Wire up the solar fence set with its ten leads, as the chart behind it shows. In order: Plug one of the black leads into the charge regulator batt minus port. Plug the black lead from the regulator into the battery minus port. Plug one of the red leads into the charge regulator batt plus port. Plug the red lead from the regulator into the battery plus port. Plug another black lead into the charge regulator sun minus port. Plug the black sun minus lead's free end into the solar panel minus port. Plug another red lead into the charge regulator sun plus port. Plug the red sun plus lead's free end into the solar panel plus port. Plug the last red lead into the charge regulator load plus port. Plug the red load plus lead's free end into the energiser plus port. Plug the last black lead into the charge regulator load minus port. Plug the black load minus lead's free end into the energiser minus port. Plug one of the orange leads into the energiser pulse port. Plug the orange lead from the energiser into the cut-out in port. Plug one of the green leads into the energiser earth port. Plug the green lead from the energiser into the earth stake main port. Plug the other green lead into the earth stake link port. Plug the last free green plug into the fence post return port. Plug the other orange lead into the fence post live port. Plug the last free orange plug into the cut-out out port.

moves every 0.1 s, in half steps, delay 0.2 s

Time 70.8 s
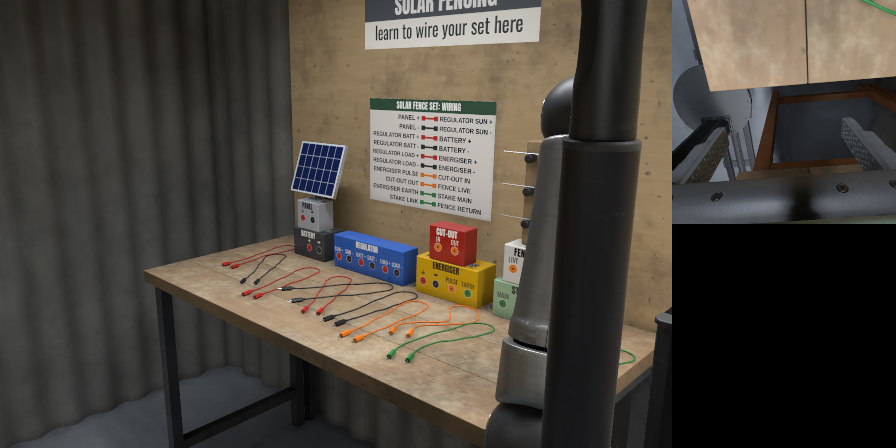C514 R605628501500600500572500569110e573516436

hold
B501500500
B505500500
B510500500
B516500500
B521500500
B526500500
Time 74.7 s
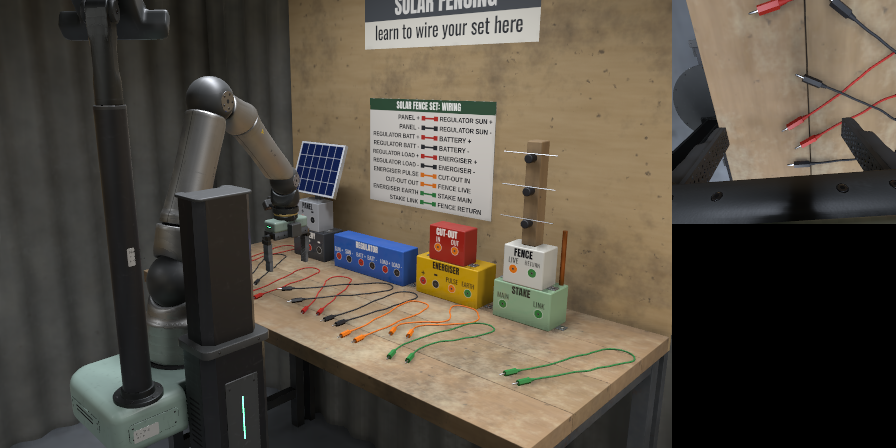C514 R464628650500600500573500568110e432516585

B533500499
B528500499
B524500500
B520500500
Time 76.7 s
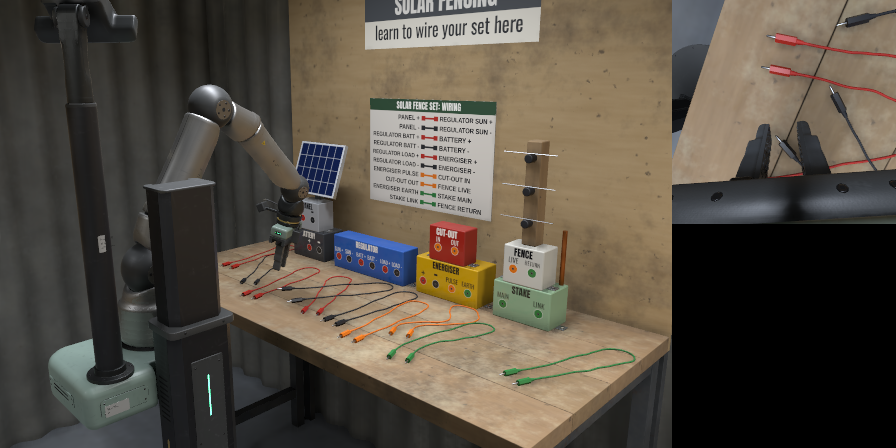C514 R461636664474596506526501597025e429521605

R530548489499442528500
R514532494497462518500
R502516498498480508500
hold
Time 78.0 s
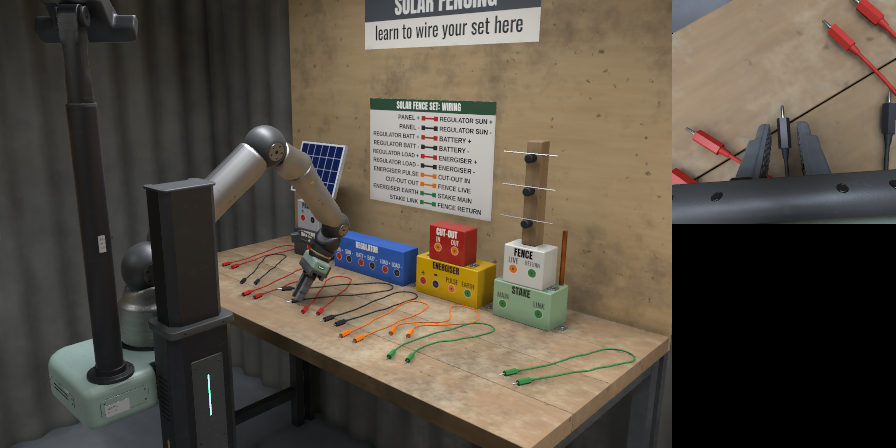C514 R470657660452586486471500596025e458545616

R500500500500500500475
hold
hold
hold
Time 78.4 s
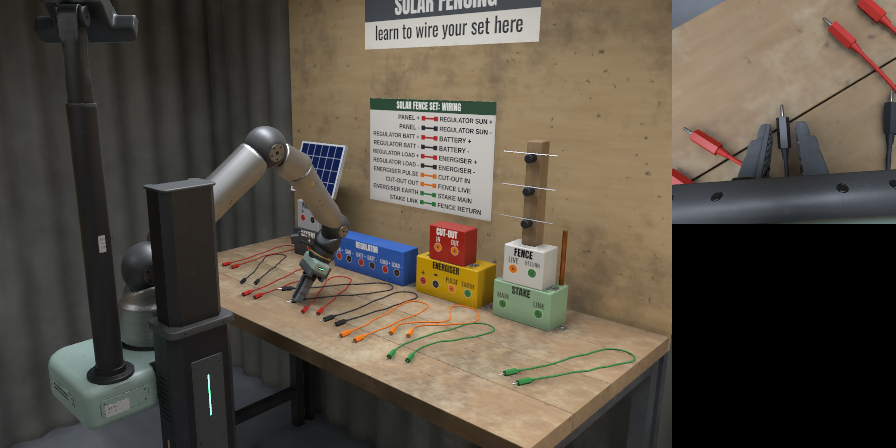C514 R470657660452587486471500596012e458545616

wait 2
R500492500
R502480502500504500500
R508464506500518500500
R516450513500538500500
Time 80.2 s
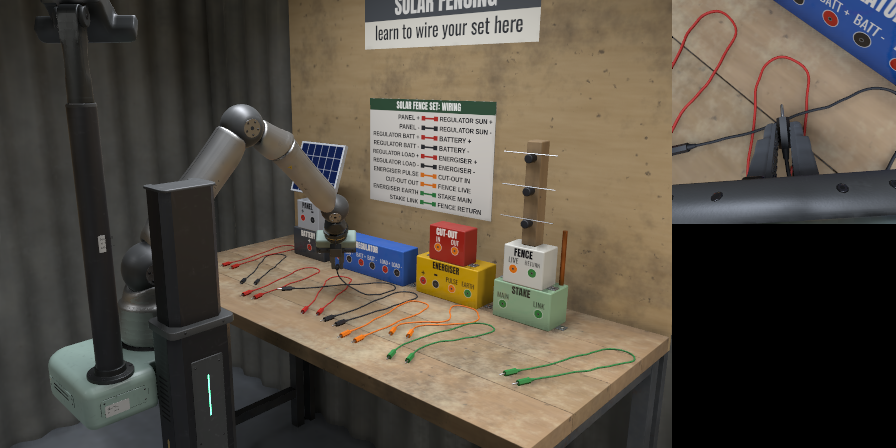C514 R501642687507586550599501485012e446532612

R543520543500568498500
R539522541500548498500
R533520533500526498500
R521514523500510498500
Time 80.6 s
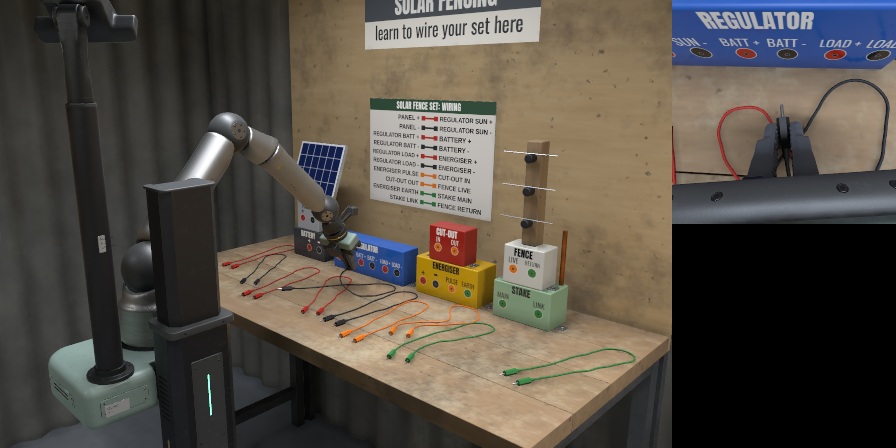C514 R511646697534586538574501433012e434538632

R512508512
hold
hold
hold
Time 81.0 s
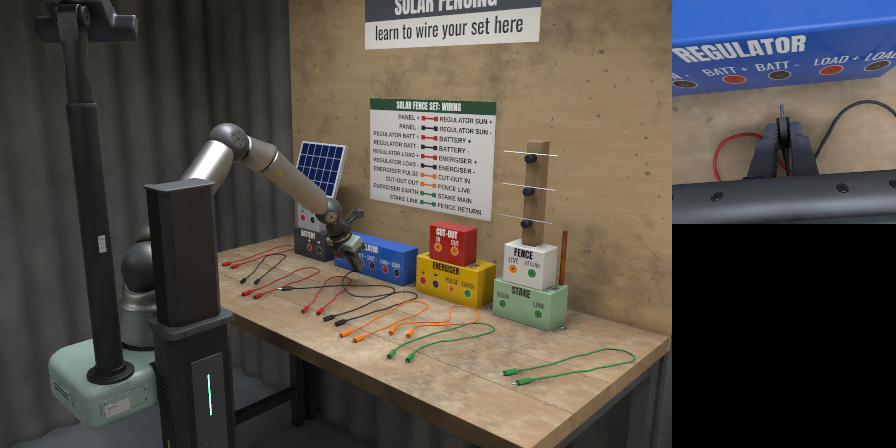C514 R516648701538586535568500427012e432545641

R512502512
R525504523
R523504521
R518500515
R514498512
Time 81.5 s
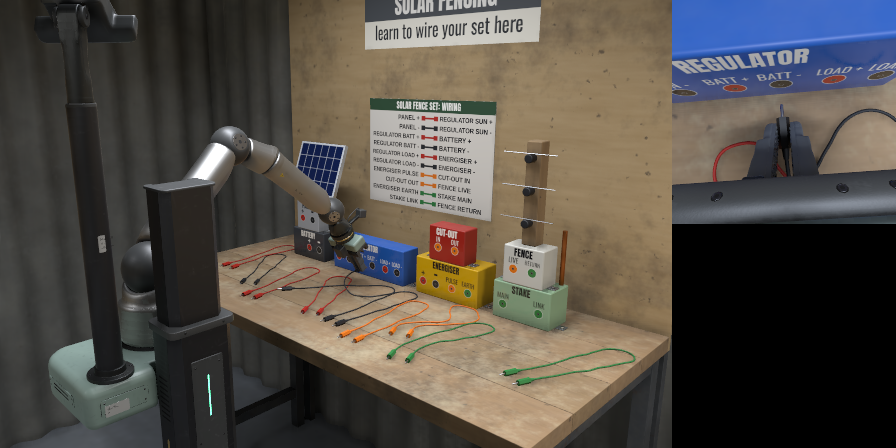C514 R518649704537586535569500427012e433548643

R516500515
R521500521
R525500525
R519500519
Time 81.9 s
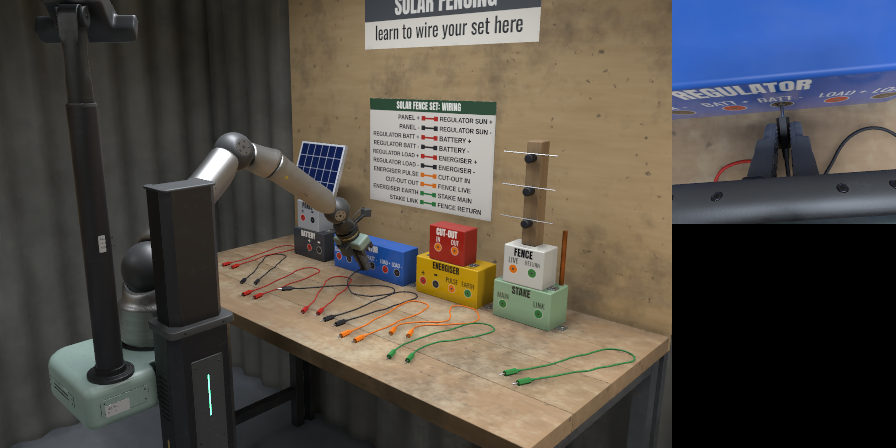C514 R522649707537586535568500427012e435551645

hold
hold
R504500504
R498500500
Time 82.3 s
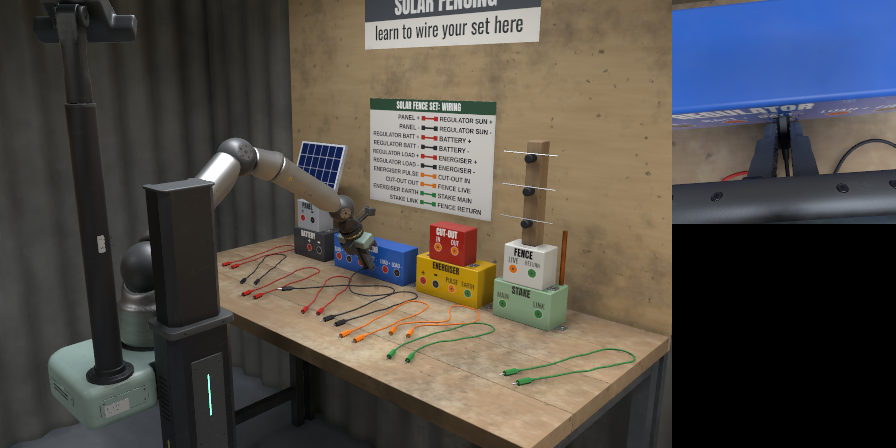C514 R524649709536587534569500427012e436555647

R498500498
hold
hold
R500498498500500500513
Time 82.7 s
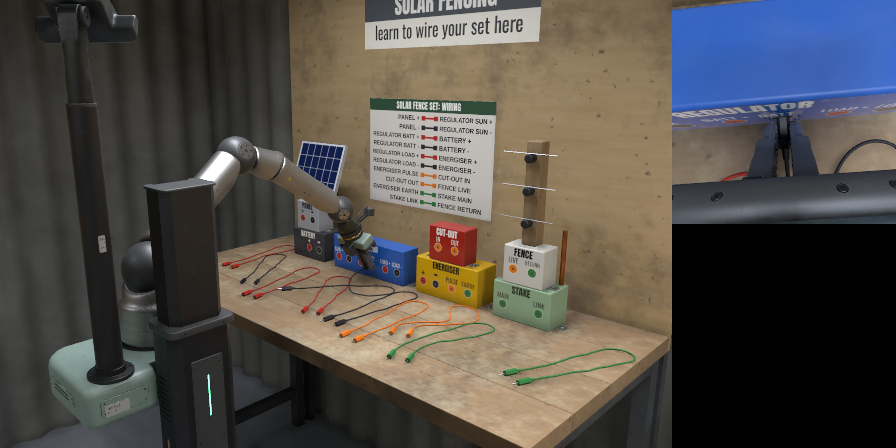C514 R524649709538586535569500427012e436553646

R500498500
R500496500
R498496500
R494492494
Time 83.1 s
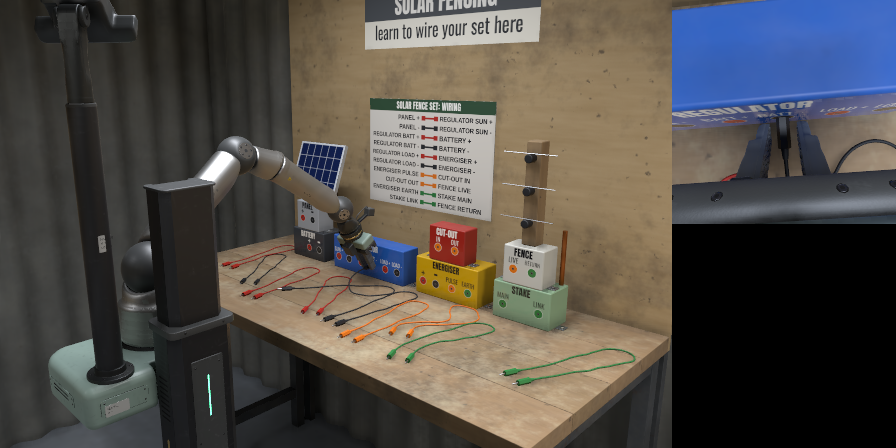C514 R524649709537586535568500427025e436553646

R488486490
R475474481500492500500
R457466469498478500500
R441468460498452502500
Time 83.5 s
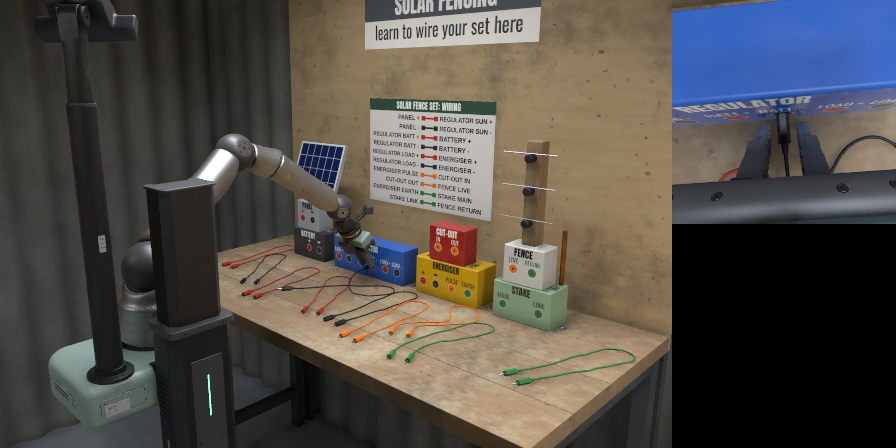C514 R522646707537586536569500428025e434549643

R427478460500426502500
R419484461500408502500e549454400
R411490465500400500500
R409498471500398500500
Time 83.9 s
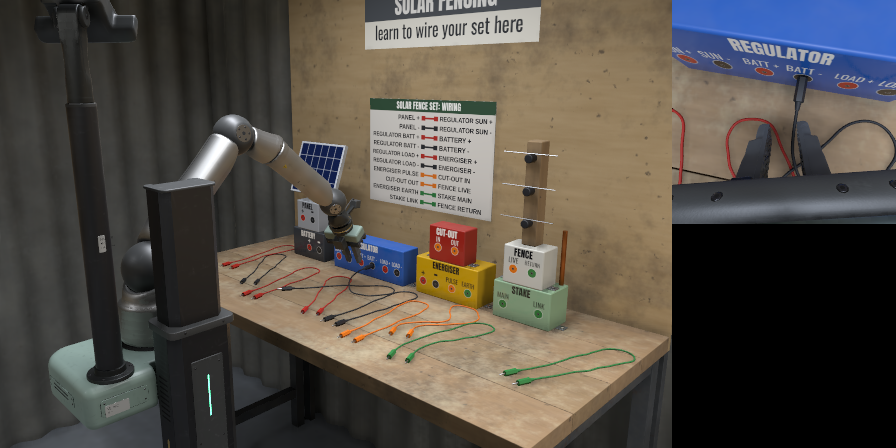C514 R508640698519586547593500463025e441535623

R411502471500398502500
R409506473498396502500
R409510475498396502500
R409516477498398502500
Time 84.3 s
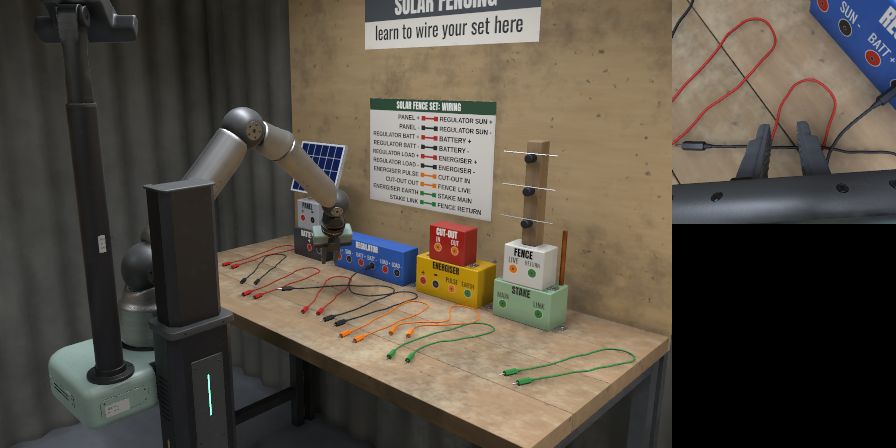C514 R491639692486586549596499529025e446534615

R411522479500400502500
R420526483500400500500
R438530488498406500500
R462528493498428500500
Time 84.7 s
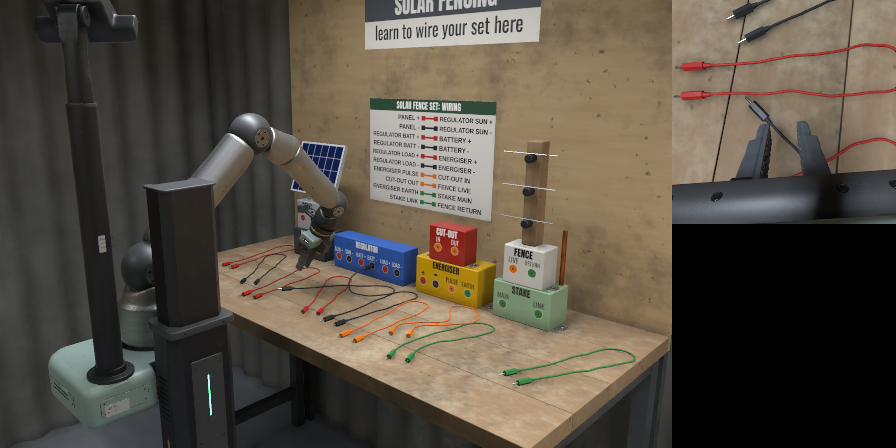C514 R471643687456586524548500588025e450538617

R482522495500452500500
R494512498500476500500
hold
R500500500500500500500
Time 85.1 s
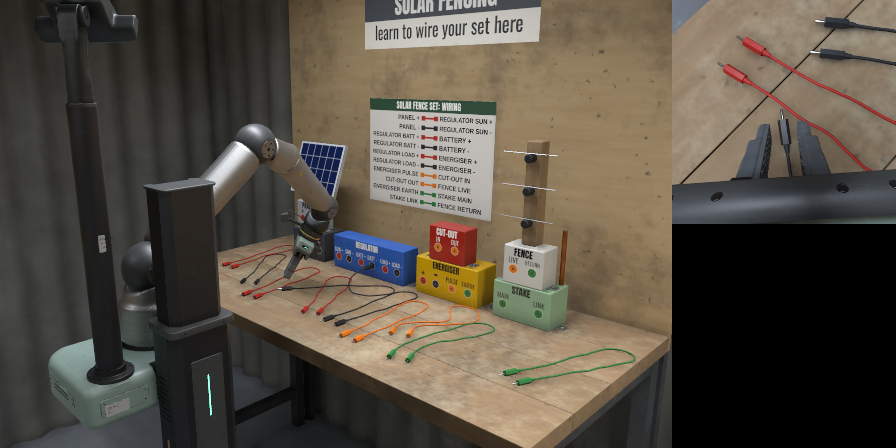C514 R462648685450587497493500600025e451545625

hold
R502504500
R500524500
R500544500
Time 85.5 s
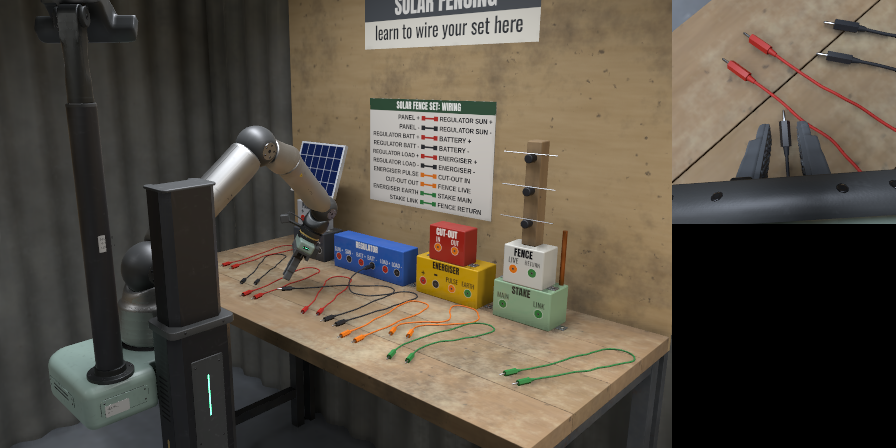C514 R461649685450587495490500599025e451545626

R500542500
R500526500
R500512500
hold
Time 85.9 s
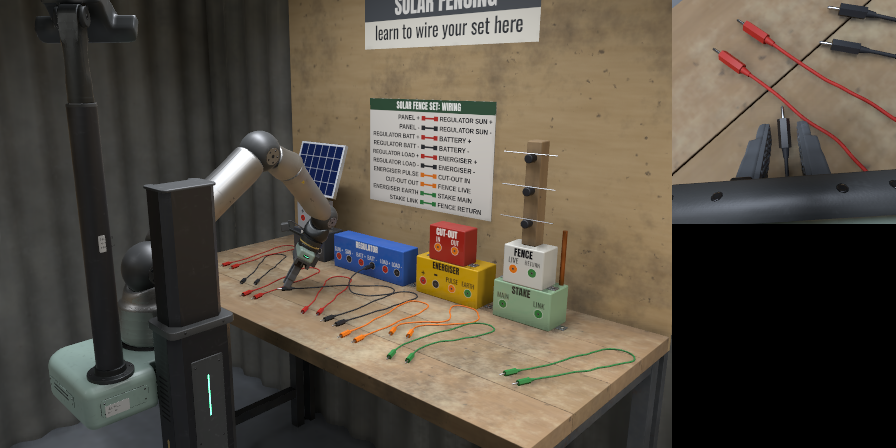C514 R461656685450587495490500600025e453549627

hold
hold
R500500500500500500475
hold
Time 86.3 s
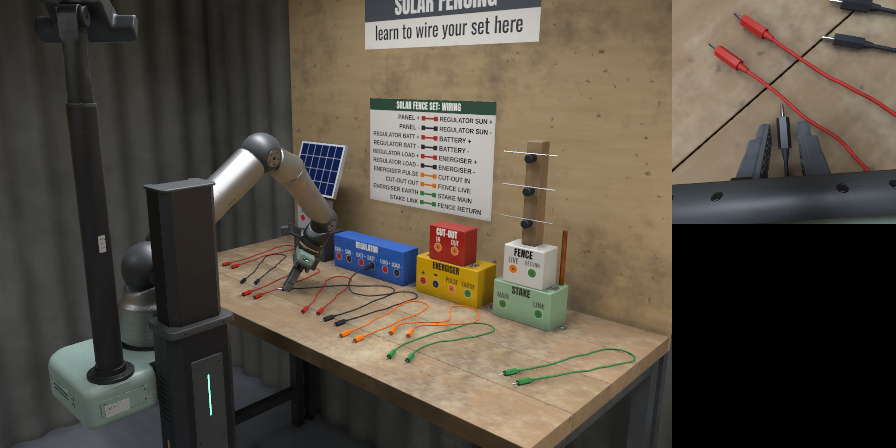C514 R461658685450587495490500600025e454550628

hold
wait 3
R500490500
R502478502500502500500
R502462512500516500500
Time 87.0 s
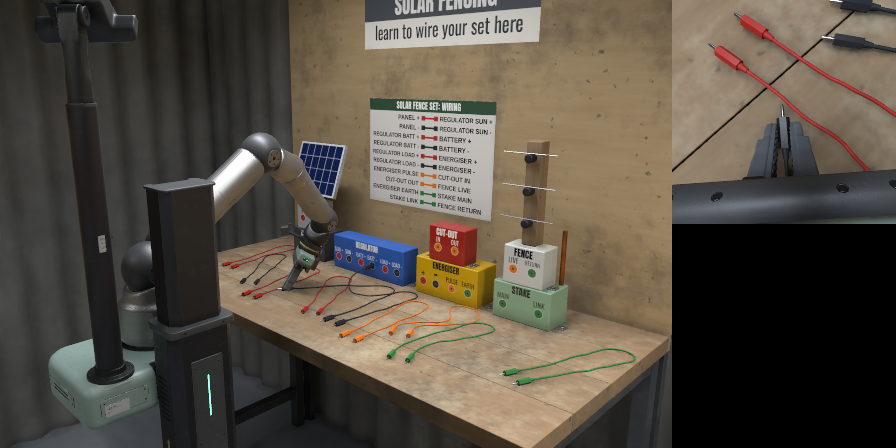C514 R461658685450587495490500600012e454550628

R503450526500536500500
R505448544500562500500
R506454564500584500500
R506466576500594500500
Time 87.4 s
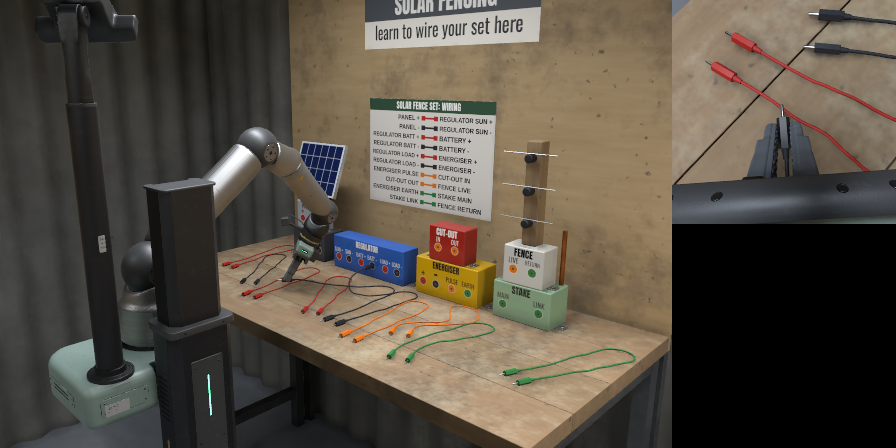C514 R462650688450587502504500600012e452545625

R505476582502598500500
R507486586502598500500
R507492586500598500500
R507500584498598500500
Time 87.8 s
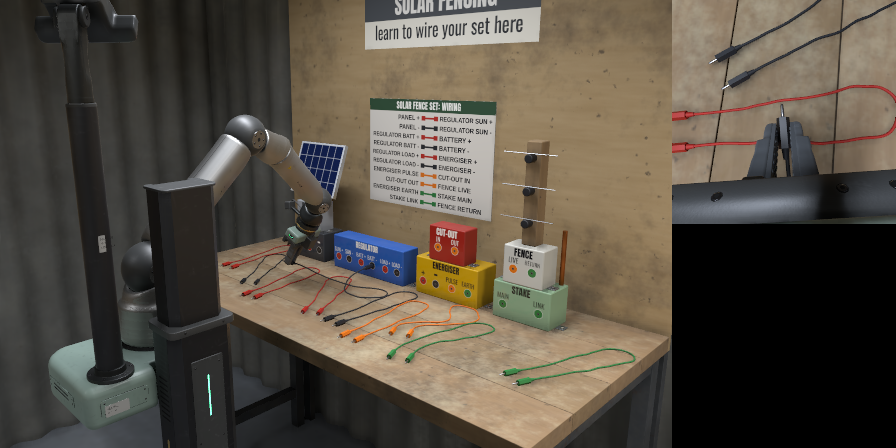C514 R463641706466587537574500568012e442537624

R509502584500598498500
R513508580500594498500
R516510575500588498500
R522516573498586498500
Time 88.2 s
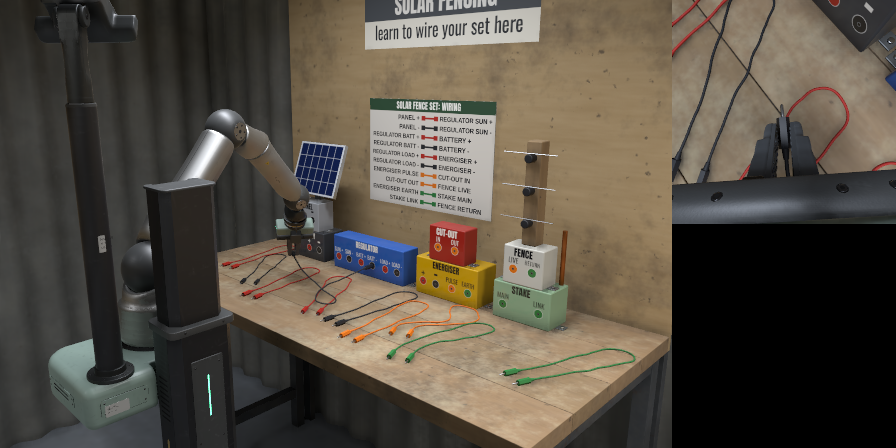C514 R465641725499587550600501500012e425537636

R528518575498586498500
R530520571500572496500
R532522557500546496500
R531522539500524498500
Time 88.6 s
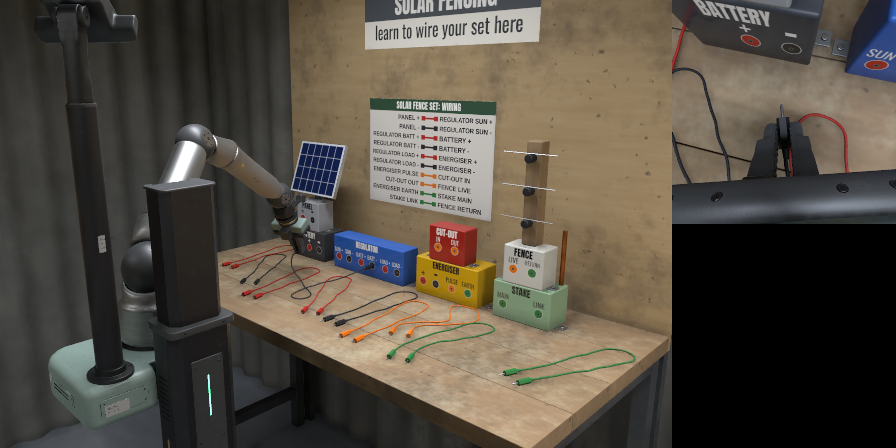C514 R471645741529587539579501439012e402555657

R521518523
R510510510
hold
hold
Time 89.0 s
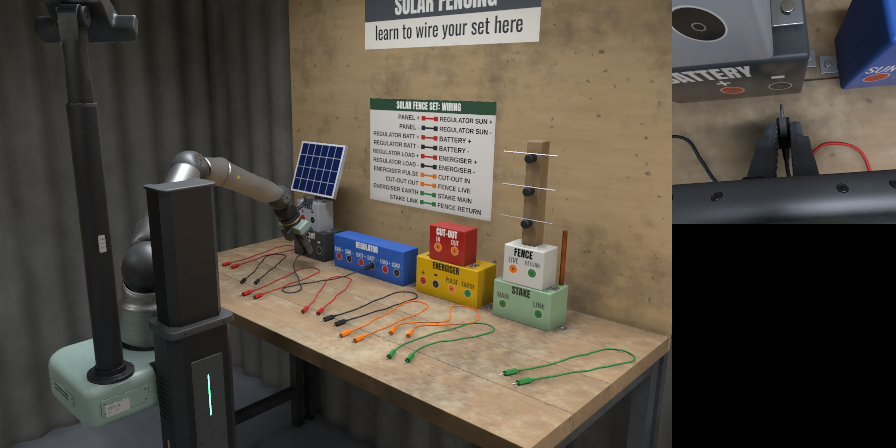C514 R476648748536587534569500427012e402565662

hold
R500500502
R508500506
R514500512
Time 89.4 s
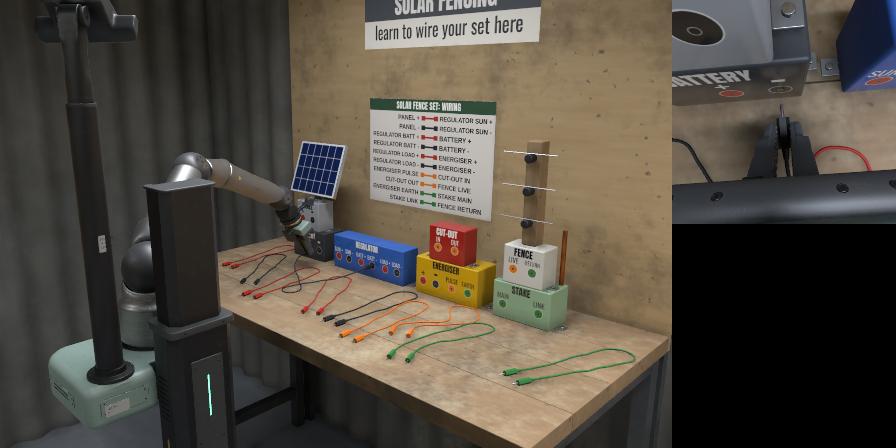C514 R476649749536587534569500427012e403565663

R518500515
R518500515
R523500521
R525500523
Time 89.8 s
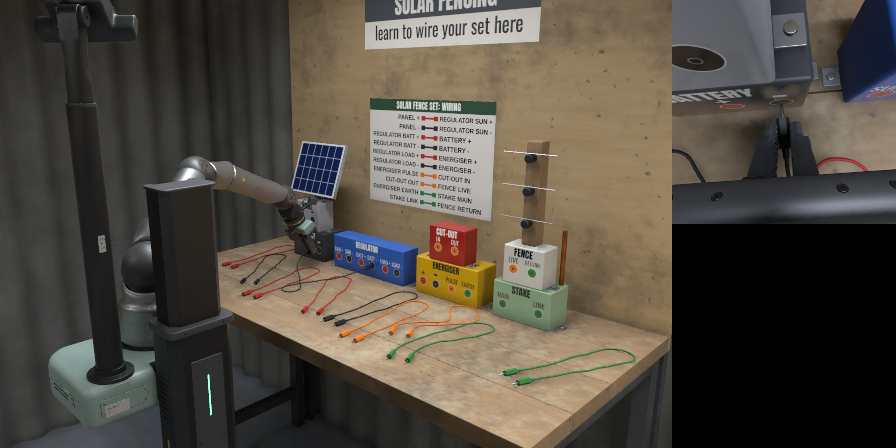C514 R479649751536587534569500427012e405568664

R519500519
hold
R512500510504500496500
hold
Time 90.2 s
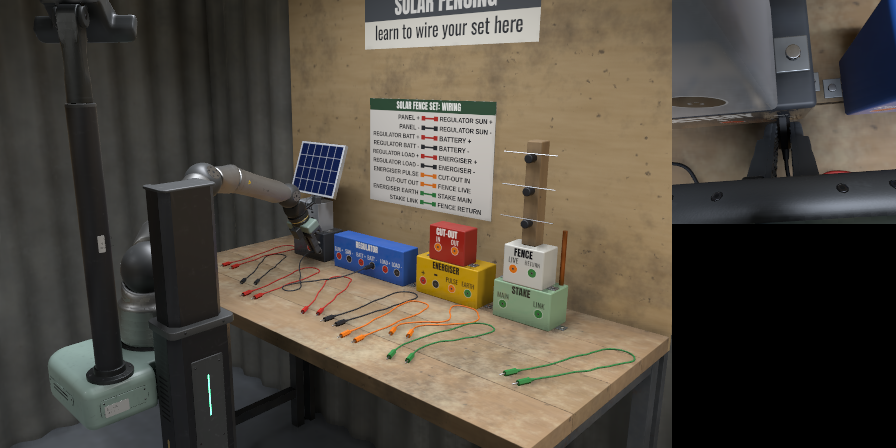C514 R482649754535588532569500427012e410573665

hold
R506500504e490502502
R500500500
R498500498
hold
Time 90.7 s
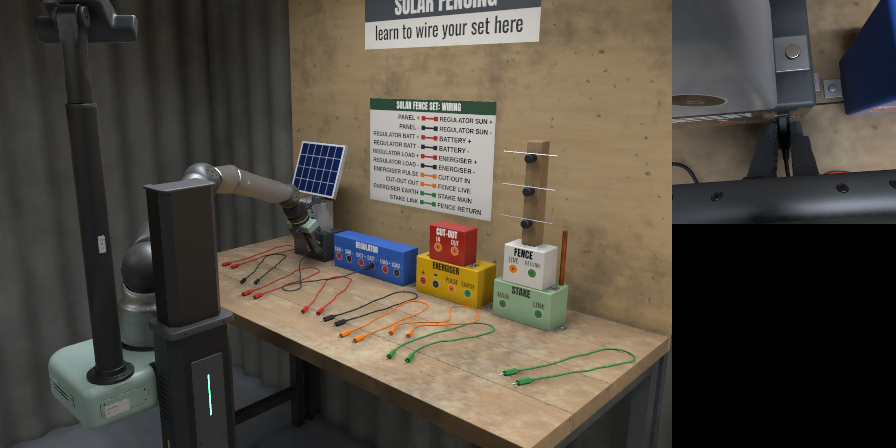C514 R482649754535587533569500427012e409573665

hold
R502498498500500500513
R502498500
R500496500
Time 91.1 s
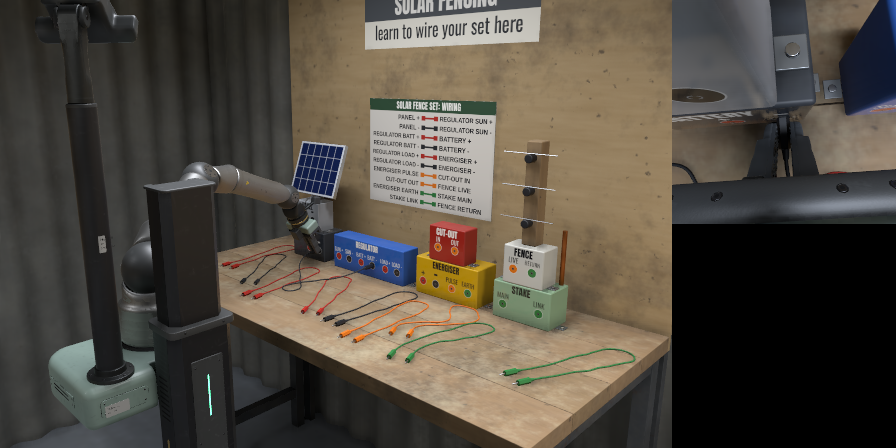C514 R482649754536587534569500427012e407572665

R498496498
R492490494
R486484488500502500500
R473472469500510500500
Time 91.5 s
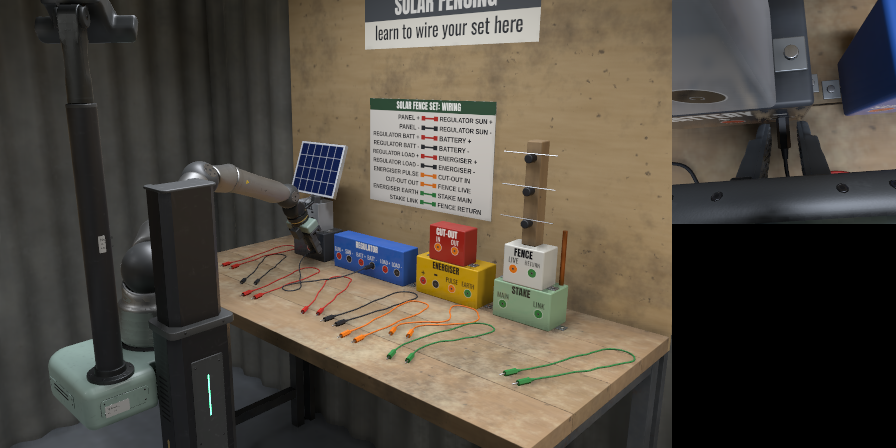C514 R482648753536587534569500427025e407572665

R462466451500522500500
R450470430500550500500
R447480414498578500500
R447486406498594500500
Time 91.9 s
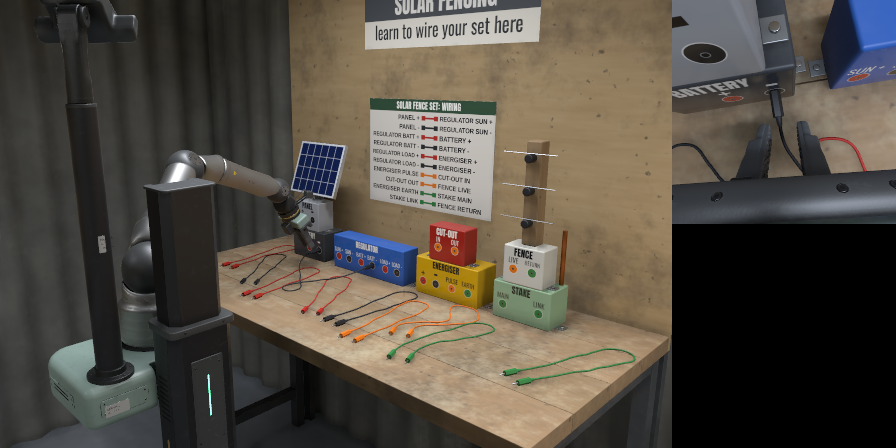C514 R475642745540587530558501419025e399564662

R451492400498602500500
R453498398498606498500e434552508
R453500400498606498500e456548509
R455504399498606500500e478538507
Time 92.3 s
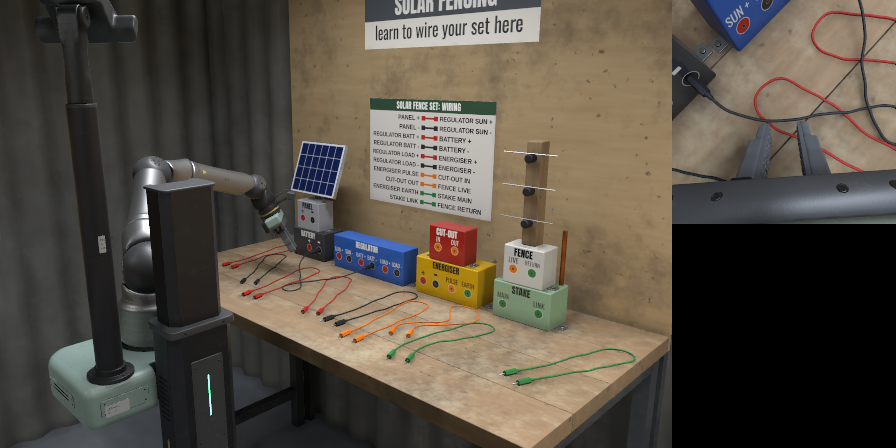C514 R464639724549587496491500400025e376567661

R457506397498606500500e494528508
R457508397498604500500e500518506
R459512397498604500500e508510506
R459514399500606500500e508506504
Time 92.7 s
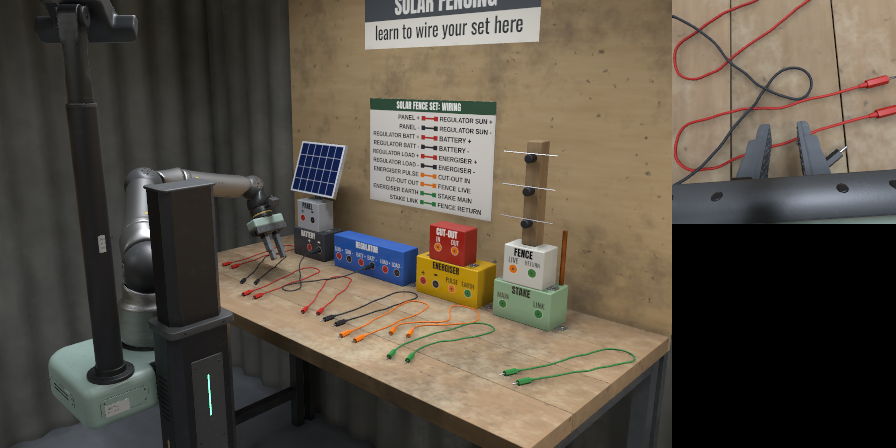C514 R454640702532587462423501437025e370575663

R461518401500606502500e512504504
R467522409498604502500
R474526425498598502500
R482526451498576502500
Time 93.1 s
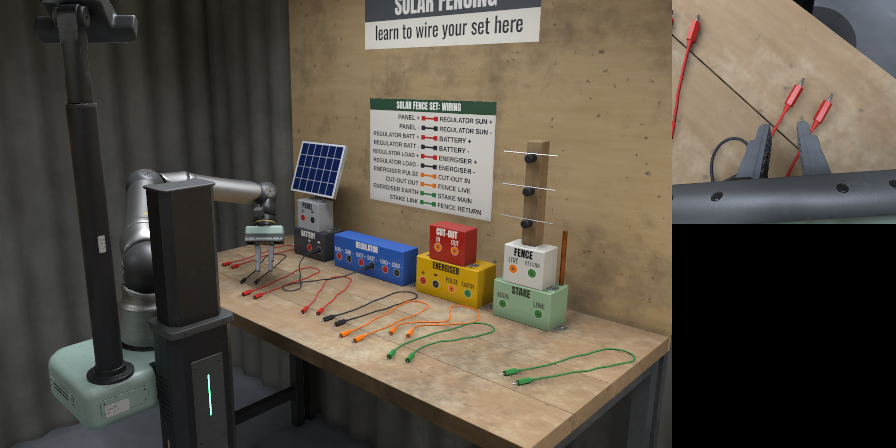C514 R445644680495587451401500511025e371576663

R491522476498552500500
R496512492500526500500
hold
R500500500500500500500
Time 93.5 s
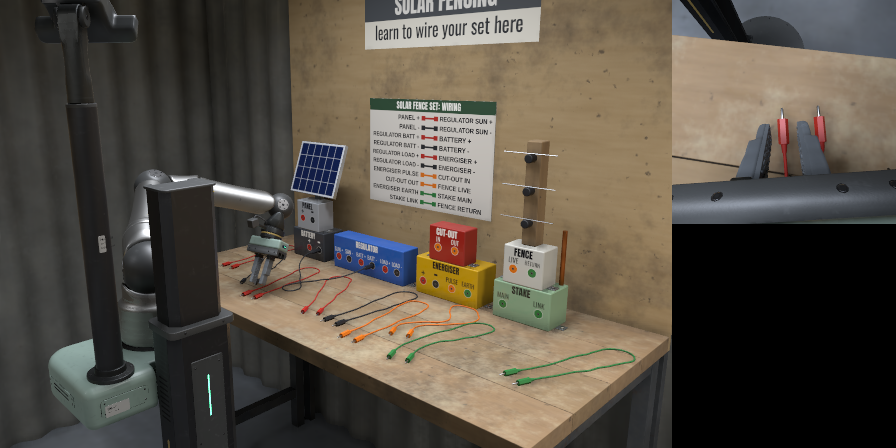C514 R442649670471587459419500558025e375577665

hold
R502504498
R502526498500498500500e500520506
R502546498e500534510
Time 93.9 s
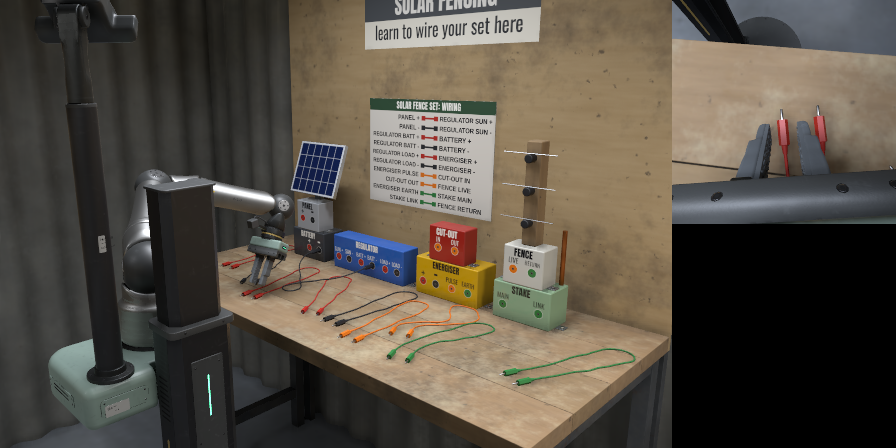C514 R442649670471587460419500559025e376577665

R500542498498498500500e502526508
R500526498
R500512500
hold
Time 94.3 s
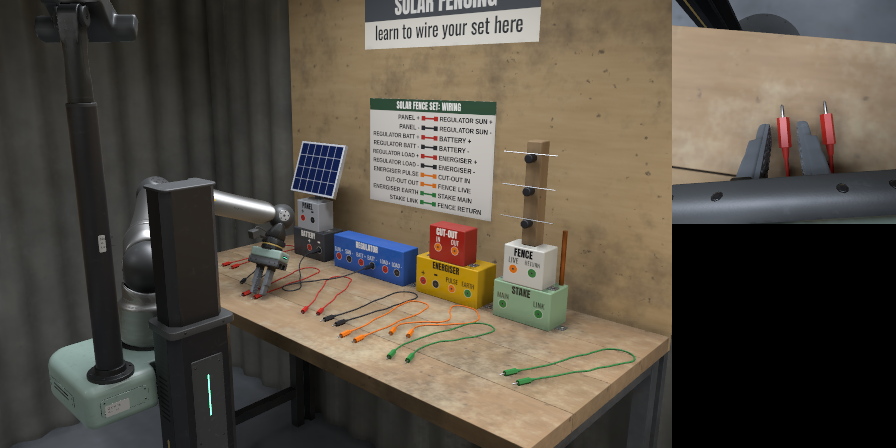C514 R442657670471586459418500558025e376582666

R500500500
hold
R500500500500500500475
hold
hold
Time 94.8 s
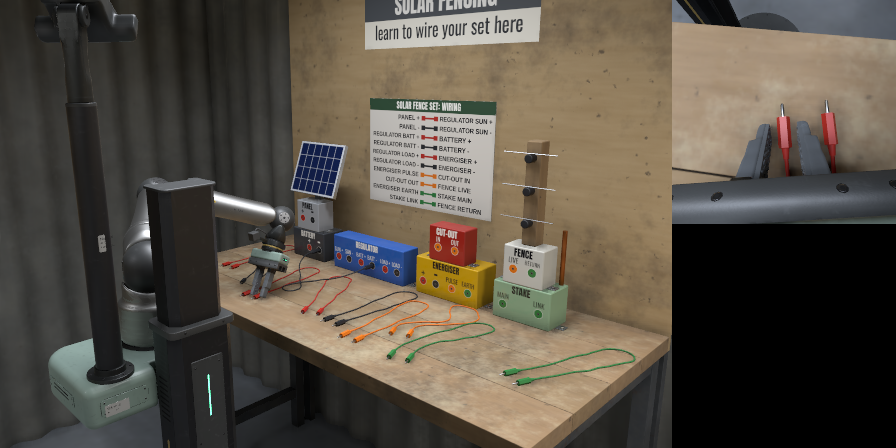C514 R442658670471586459418500558024e376583667

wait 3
R500490500
R504478502500496500500
R514462508500482500500
R526450515500464500500
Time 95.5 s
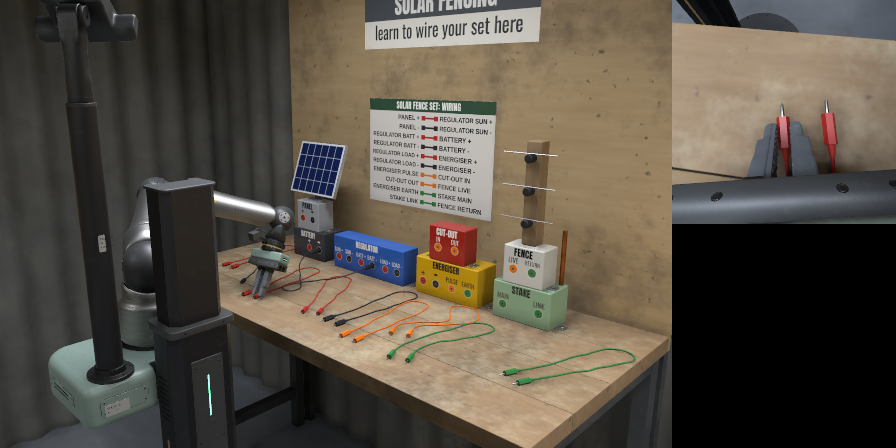C514 R442657670471586459418500558012e376582667

R543450525500436500500
R561458534500414500500e498488496
R571468540500404500500e496492496
R577476540500400500500e492488494
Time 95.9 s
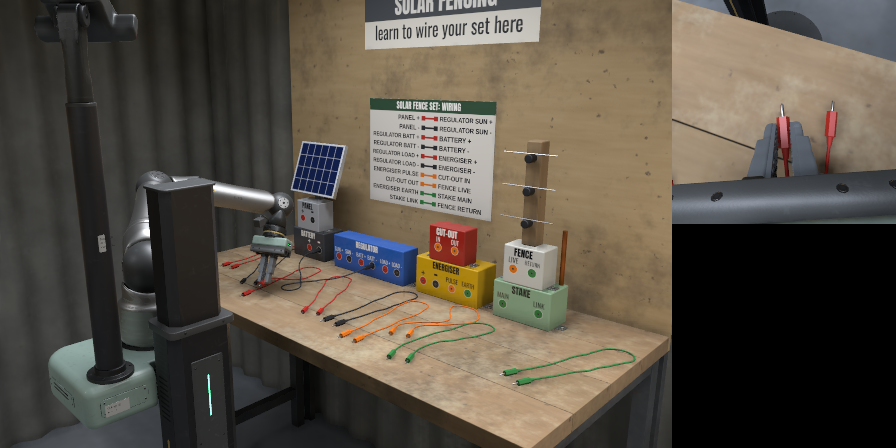C514 R448647673484587452405500532012e376578665

R579486543500398500500e492482492
R579492543502398500500e494474490
R579496543502400500500
R579498543502400500500
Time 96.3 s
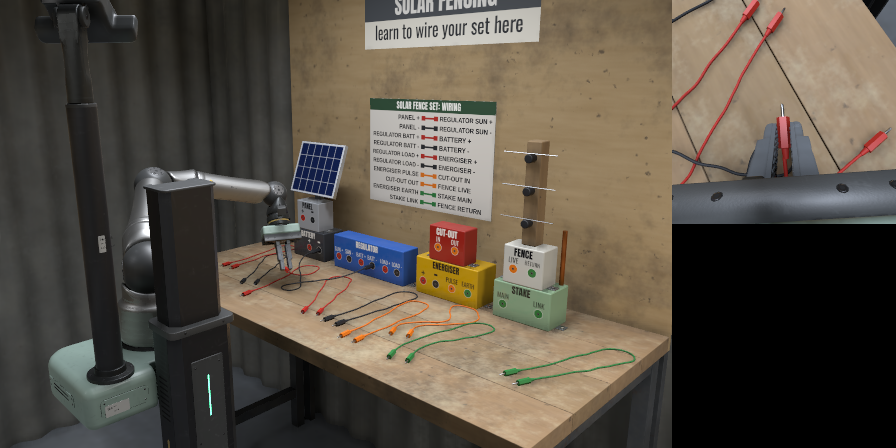C514 R465642682521586454409499458012e376575664

R579502545500400500500
R577504544502400500500
R577510544502398500500
R575514544502400500500
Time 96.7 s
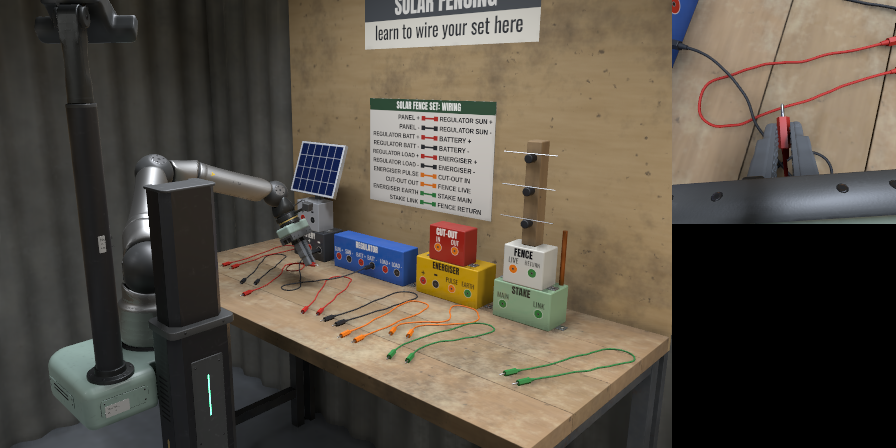C514 R482641692546587481464499407012e379565661

R569516544502410500500
R561516540502420502500
R555516540502434502500
R551518540502454500500
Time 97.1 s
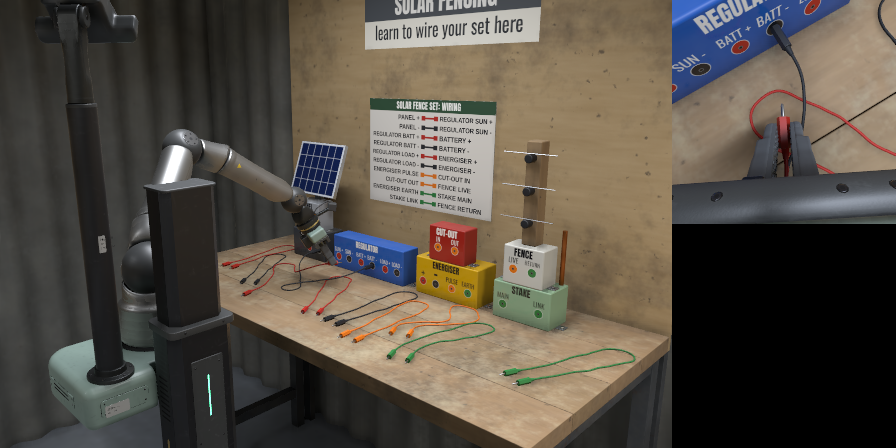C514 R498644702546587517536499407012e404548652

R539520533502474500500
R525518521
R512512510
hold
